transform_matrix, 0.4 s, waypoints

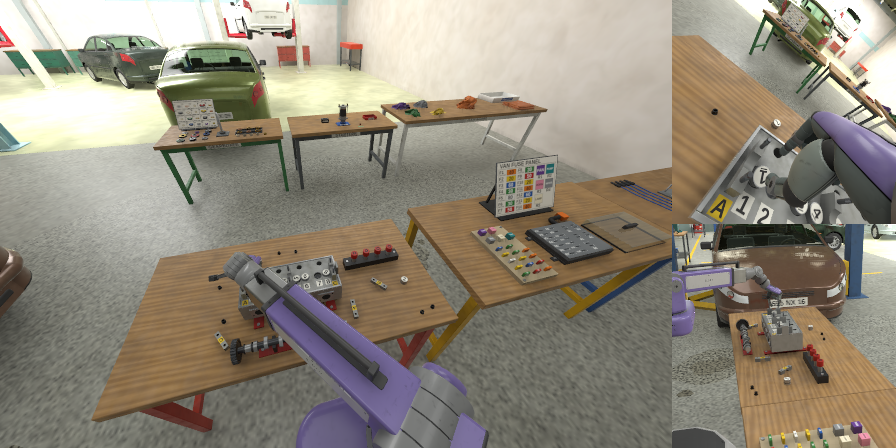R 607 348 183, 0 4 -100, 100 0 0, 13, tips 17 23 122, 15 68 123, 7 33 71, -8 29 64, -17 31 56. Base. Camera 37 152 905, 72 -18 -66, -25 -97 0
matrix: -0.002 1.000 0.000 0.607 0.999 0.002 0.043 0.348 0.043 0.000 -0.999 0.183; gripper: 0.013; thumb: 0.017 0.023 0.122; index: 0.015 0.068 0.123; middle: 0.007 0.033 0.071; ring: -0.008 0.029 0.064; little: -0.017 0.031 0.056
base: 0.000 0.000 0.000

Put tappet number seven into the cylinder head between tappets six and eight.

matrix: -0.003 1.000 0.004 0.688 1.000 0.003 0.027 0.349 0.027 0.004 -1.000 0.187; gripper: 0.029; thumb: 0.016 0.013 0.122; index: 0.015 0.081 0.123; middle: 0.006 0.035 0.084; ring: -0.008 0.030 0.073; little: -0.017 0.032 0.069
